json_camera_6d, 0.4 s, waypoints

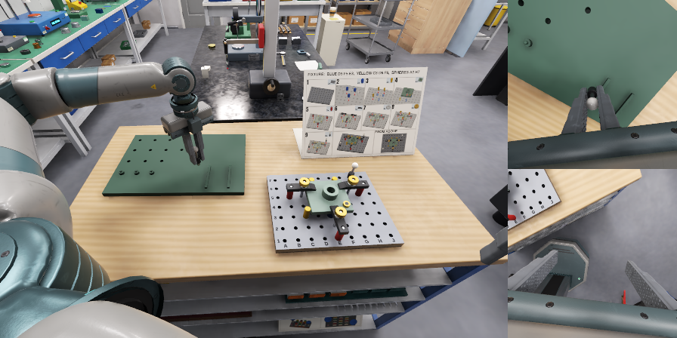R 429 159 339, 0 71 71, 86 36 -36, 128. L -177 -35 727, 0 70 71, 74 -47 47, 17. Base. Head 31 45. Camera 576, 0 -71 -71
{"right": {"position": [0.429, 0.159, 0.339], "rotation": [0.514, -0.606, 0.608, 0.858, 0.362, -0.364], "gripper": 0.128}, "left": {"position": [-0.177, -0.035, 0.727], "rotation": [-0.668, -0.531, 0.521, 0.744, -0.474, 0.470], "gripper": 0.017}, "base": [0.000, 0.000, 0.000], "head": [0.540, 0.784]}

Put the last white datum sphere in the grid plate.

{"right": {"position": [0.429, 0.159, 0.339], "rotation": [0.514, -0.606, 0.607, 0.858, 0.363, -0.364], "gripper": 0.128}, "left": {"position": [-0.045, 0.043, 0.650], "rotation": [-0.668, -0.525, 0.528, 0.744, -0.472, 0.472], "gripper": 0.000}, "base": [0.000, 0.000, 0.000], "head": [0.539, 0.784]}
